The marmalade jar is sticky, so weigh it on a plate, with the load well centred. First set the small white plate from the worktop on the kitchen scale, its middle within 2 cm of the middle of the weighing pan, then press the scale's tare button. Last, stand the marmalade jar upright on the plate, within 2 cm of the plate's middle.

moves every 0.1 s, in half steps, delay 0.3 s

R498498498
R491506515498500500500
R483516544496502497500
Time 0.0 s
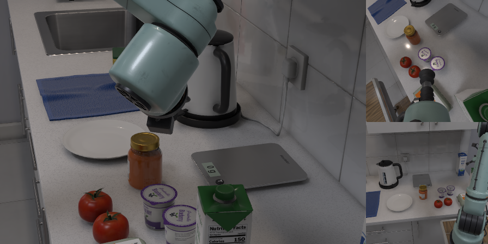C525 R498595454509563577599504485040e421512445

R474524569492502497500
R470528582490502496500
R469532588492502497500
R467532590492502499500
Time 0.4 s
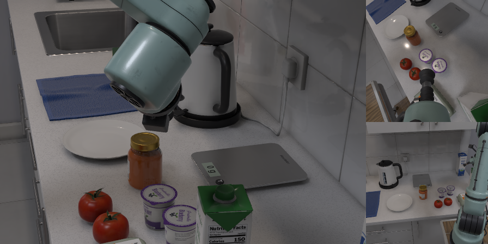C525 R495597460511565575599503484040e420512446

R467532590490502498500
R467532590488502496500
R467532590490502496500
R467532590490502496500
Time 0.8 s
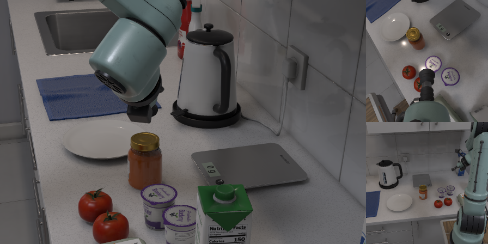C525 R488606483513570570598499482040e413509454

R469532590490504496500
R469532590490504496500
R467532590490502496500e508504526
R467532588490502496500e511506528
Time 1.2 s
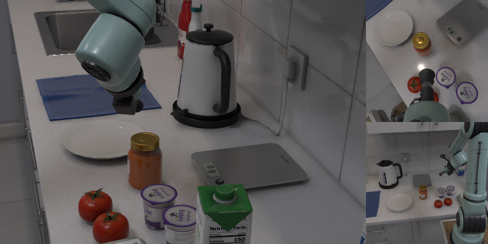C525 R481613503516575564598495480040e411509460

R469532588488502496500e514508539
R469532590488502496500
R467532590490504496500
R467532590493504495500
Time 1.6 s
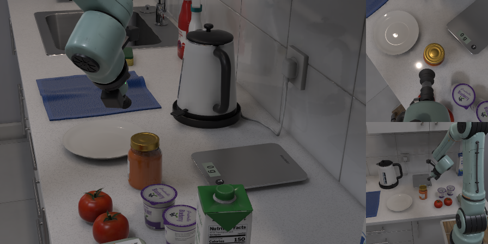C525 R474621524519580557597491479040e413510467

R469532590491502494500
R469532590490502496500
R467532590490502496500
R467530590490502496500
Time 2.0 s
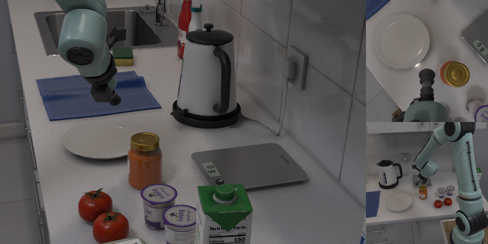C525 R467629544523583551597487478040e413514483

R467528588492502497500
R468528580492502497500
R479518553494502497500
R488506522
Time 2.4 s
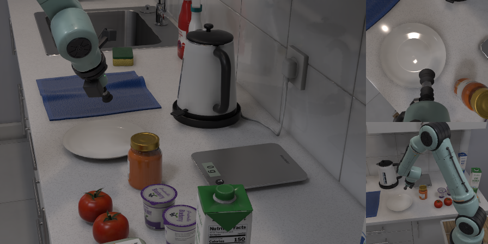C525 R461636564525586544596483478040e403521506

hold
hold
hold
hold
